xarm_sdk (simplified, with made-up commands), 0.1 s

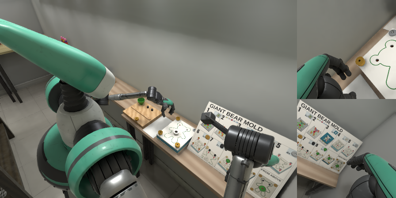R 338 -401 369, 0 0 -100, 100 0 0, 96, tips 15 -12 123, 21 106 124, 4 106 125, -13 107 122, -28 104 102. L 505 124 95, 1 0 -100, -100 2 -1, 34, tips 15 -22 125, 24 -71 125, 6 -71 125, -10 -40 66, -21 -39 60. Base. Camera -12 -479 810, 42 68 -60, 83 -55 -3
right.set_servo_cartesian([338.4, -400.5, 368.8, -180.0, -0.1, 90.1])
right.set_gripper_position(850)
right.move_thumb(14.9, -12.0, 123.1)
right.move_index(21.1, 105.6, 124.2)
right.move_middle(3.9, 106.3, 125.3)
right.move_ring(-12.5, 106.7, 121.6)
right.move_little(-28.2, 104.4, 102.2)
left.set_servo_cartesian([504.6, 124.3, 94.6, -179.5, 0.2, -91.0])
left.set_gripper_position(299)
left.move_thumb(14.6, -22.3, 124.6)
left.move_index(24.0, -70.9, 125.0)
left.move_middle(6.4, -71.2, 125.2)
left.move_ring(-9.6, -40.1, 65.8)
left.move_little(-21.1, -39.1, 59.5)
base.move(0.0, 0.0, 0.0)

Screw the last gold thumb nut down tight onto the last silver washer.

right.set_servo_cartesian([338.2, -400.4, 369.1, -180.0, 0.0, 90.1])
left.set_servo_cartesian([457.6, 164.5, 94.3, -180.0, 0.0, -98.5])
left.set_gripper_position(300)
left.move_thumb(14.7, -22.1, 124.6)
left.move_index(24.0, -71.0, 125.0)
left.move_middle(6.3, -71.3, 125.2)
left.move_ring(-9.7, -40.1, 65.8)
left.move_little(-20.9, -39.0, 59.5)
